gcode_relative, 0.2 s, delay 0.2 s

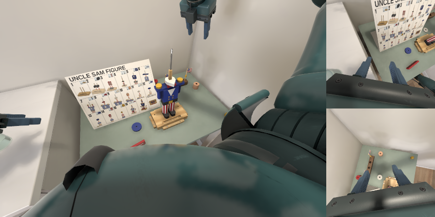R 492 -420 413, 16 -45 -88, -94 -34 1, 64. L 466 253 282, 43 -36 -82, -65 -76 -1, 52. Base. Head -29 52. Camera 95 -36 574, 54 -30 -78, -48 -88 0

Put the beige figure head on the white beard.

T1 G91 G1 X9.8 Y-28.0 Z-33.6 A0.2 B0.6 C5.0 S63.7
